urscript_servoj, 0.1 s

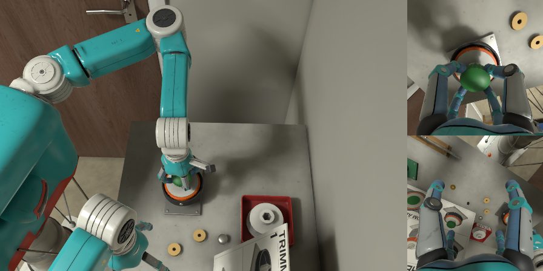R joints 105 33 -68 91 106 -98 -8, 418 -27 1031, 0 0 -100, 0 100 0, 126, tips 0 -73 123, 72 0 123, 0 72 123, -72 0 123. L joints 81 68 -74 122 -88 83 22, 395 244 881, 0 0 -100, 66 -75 -1, 45, tips 0 30 122, 30 0 122, 0 -29 122, -29 0 122. Torso joints 370. Camera 657 -174 1830, -22 49 -84, 93 36 -4
servoj([1.8343, 0.5774, -1.1797, 1.5934, 1.8491, -1.7077, -0.1332]) # right
rq_move(0) # right
set_thumb([0.000, -0.073, 0.123]) # right
set_index([0.072, 0.000, 0.123]) # right
set_middle([0.000, 0.072, 0.123]) # right
set_ring([-0.072, 0.000, 0.123]) # right
servoj([1.4067, 1.1933, -1.2995, 2.1225, -1.5315, 1.4512, 0.3779]) # left
rq_move(163) # left
set_thumb([0.000, 0.030, 0.122]) # left
set_index([0.030, 0.000, 0.122]) # left
set_middle([0.000, -0.029, 0.122]) # left
set_ring([-0.029, 0.000, 0.122]) # left
set_torso([0.370])

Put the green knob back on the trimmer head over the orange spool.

servoj([1.8320, 0.5776, -1.1806, 1.5948, 1.8479, -1.7062, -0.1335]) # right
servoj([1.3917, 1.1877, -1.2829, 2.1149, -1.5294, 1.4597, -0.1521]) # left
rq_move(193) # left
set_thumb([0.000, 0.003, 0.109]) # left
set_index([-0.008, 0.000, 0.099]) # left
set_middle([0.000, 0.009, 0.099]) # left
set_ring([0.009, 0.000, 0.099]) # left
